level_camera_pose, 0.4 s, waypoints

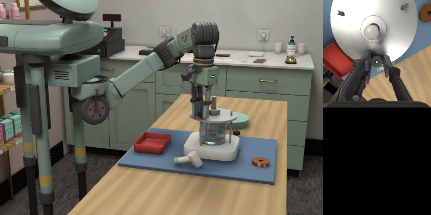R 130 398 1328, 0 100 0, 63 0 -78, 23. Base. Camera 564, 0 28 96, 100 0 0
R532600582500600500563500422023 B500500500

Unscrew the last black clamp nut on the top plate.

R533599582500600500600500502015
